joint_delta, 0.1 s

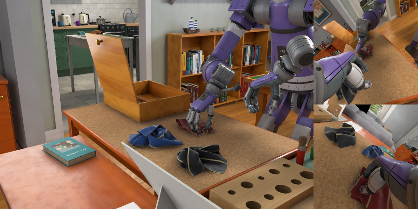R joints 54 14 -57 95 1 -82 61, 501 2 796, 0 1 -100, 100 -6 0, 31, tips 14 22 125, 21 67 126, 4 69 125, -13 68 121. L joints 55 52 -27 100 89 -82 -53, 456 230 924, 0 0 -100, -18 98 0, 31, tips 15 -24 125, 21 -70 125, 4 -70 125, -13 -70 122. Torso joints 454. Base. Camera 1264 825 1239, -53 -79 -30, -83 56 -1

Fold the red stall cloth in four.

R498501498495497505502489t501506499i500493500m500495500r500495500 L501499500499500499500501t500500500i500500500m500500500r500500500
